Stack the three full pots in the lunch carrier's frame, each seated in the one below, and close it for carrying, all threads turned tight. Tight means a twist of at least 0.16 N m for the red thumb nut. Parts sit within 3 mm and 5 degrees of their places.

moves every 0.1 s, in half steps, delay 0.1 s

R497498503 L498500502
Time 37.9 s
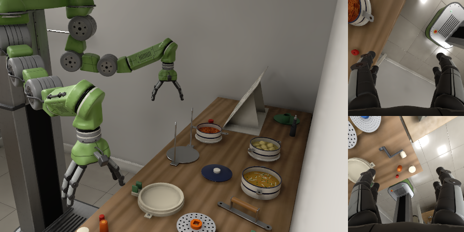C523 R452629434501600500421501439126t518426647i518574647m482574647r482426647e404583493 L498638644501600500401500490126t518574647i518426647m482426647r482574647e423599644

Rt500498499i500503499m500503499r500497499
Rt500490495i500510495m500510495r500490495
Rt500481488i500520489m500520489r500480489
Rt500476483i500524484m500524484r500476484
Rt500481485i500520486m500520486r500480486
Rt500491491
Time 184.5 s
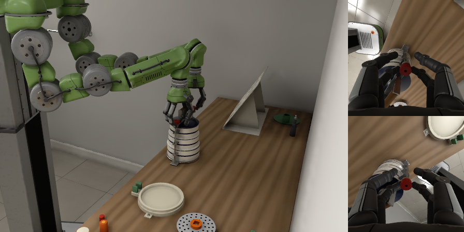C523 R510629545500600500414500449033t518475647i518524646m482520647r482481647e437582524 L527630593500600500600500505034t519525647i518475647m482481646r482518645e452587603

R489504494500566500500
R487504495500570500500
R489502496500556500500
R492500498500534500500
hold
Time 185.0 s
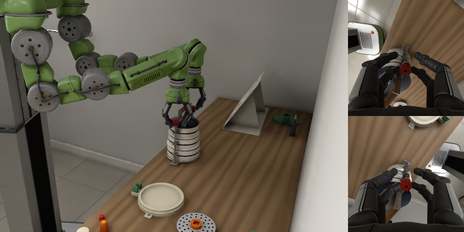C523 R508629544500600500400500494033t518475647i518524646m482519646r482481646e435585524 L527630593500600500600500505034t519525647i518475647m482481646r482518645e452587603

hold
R492500500500534500500
R487500501500566500500
R487500501500572500500
R489500502500556500500
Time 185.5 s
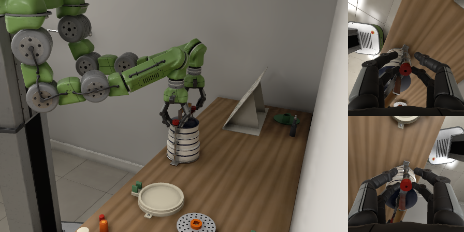C523 R507629544500600500404500529033t518475647i518524646m482519646r482481646e435588524 L527630593500600500600500505034t519525647i518475647m482481646r482518645e452587603

R494500501500532500500
R496500501500514500500
hold
hold
R495500505500532500500
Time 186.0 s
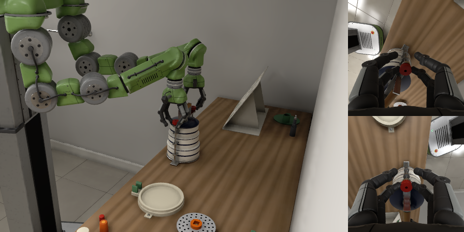C523 R506630544500600500410500543033t518475647i518524646m482519646r482481646e434589524 L527630593500600500600500505034t519525647i518475647m482481646r482518645e452587603

R490500508500564500500e497500503 Le502502500
R490498510500570500500
R494500509500556500500
R495500505500534500500
hold
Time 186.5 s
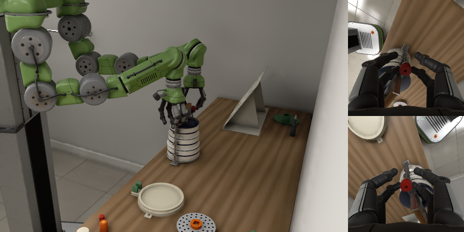C523 R504630546500600500438500578033t518475647i518524646m482519646r482482646e433590524 L527630593500600500600500505034t519525647i518475647m482481646r482518645e453587603

hold
hold
R496498501500524500500
R493498505500548500500
R494498507500554500500
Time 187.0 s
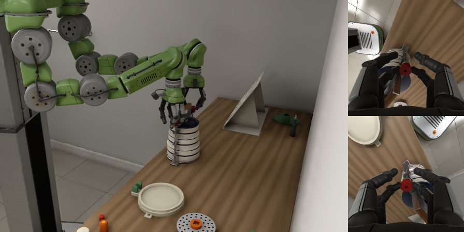C523 R504630546500600500449500586033t518475647i518524646m482519646r482482646e433591524 L527630593500600500600500505034t519525647i518475647m482481646r482518645e452587603

R497498505500544500500
R497498503500526500500
hold
hold
hold
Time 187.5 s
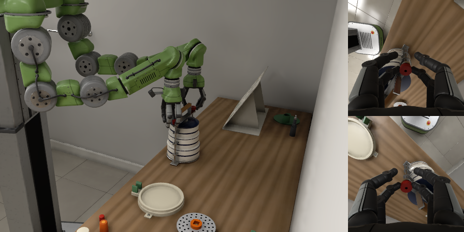C523 R503630547500600500473500596033t518475647i518524646m482519646r482481646e433592525 L527630593500600500600500505034t519525647i518475647m482481646r482518646e453587602

Rm500494498r500505498
R504498499500494498500m500499500r500501500
R505498495500460498500t500499500i500501500m500501500r500499500
R508496490500422500500t500498500i500502500m500501500r500499500
R511496488500400500500t500499500i500501500
R510496490500396500500t500501500i500499500
R510498492500398500500i500499500
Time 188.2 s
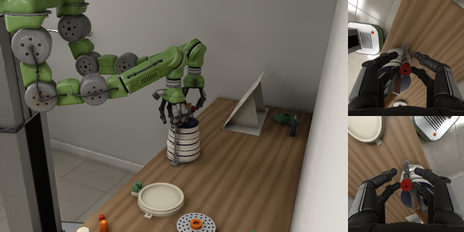C523 R505629545500600500426500568036t518474647i518525646m482521647r482480647e434588524 L527630593500600500600500505034t519525647i518475647m482481646r482518645e452587603

R512498492500398500500t500501500
R513498495500398498500
R513498499500398498500
R512498503500398498500
R512498503500406500500
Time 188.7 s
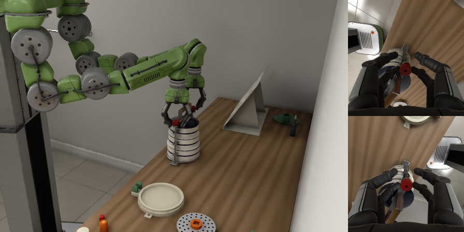C523 R508629544500600500400500491034t518475647i518525646m482521647r482479647e436584524 L527630593500600500600500505034t519525647i518475647m482481646r482518645e452587603

R506498501500440500500
R500498500500476498500
hold
hold
hold
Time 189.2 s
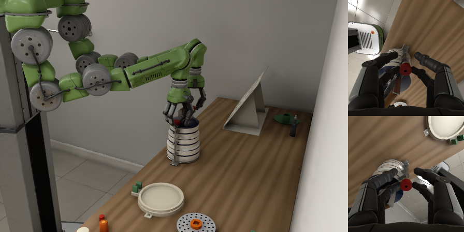C523 R510629545500600500414500448034t518475647i518525646m482521647r482479647e436581524 L527630593500600500600500505034t519525647i518475647m482481646r482518645e452587603

Rm500491500r500509500
Rm500484494r500516494
Rm500484494r500516494
R498500500m500484494r500516494
hold
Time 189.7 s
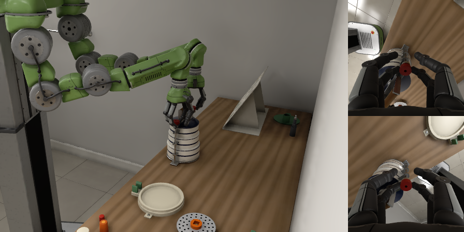C523 R510629545500600500414500449034t518475647i518525646m482519647r482481646e436581524 L527630593500600500600500505034t519525647i518475647m482481646r482518645e452587603

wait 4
R492500498500542500500
R487500495500582500500
R484500497500588500500
R487500495498572500500
R491500494498544500500
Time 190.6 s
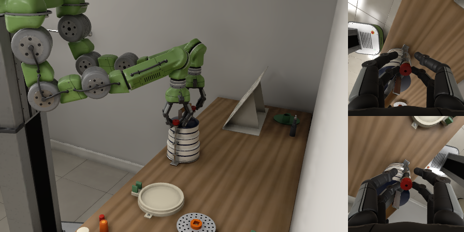C523 R508629545500600500401501488034t518475647i518525646m482519647r482481647e435584524 L527630593500600500600500505034t519525647i518475647m482481646r482518645e452587603

hold
hold
hold
R494500499500526500500
R490500500502550500500
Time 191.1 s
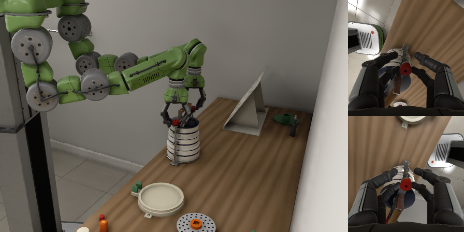C523 R508629544501600499400501507034t518475647i518525646m482518647r482482647e435586524 L527630593500600500600500505034t519525647i518475647m482481646r482518645e452587603

R490500500500554500500
R492500500500542500500
R494500501500526500500
hold
hold
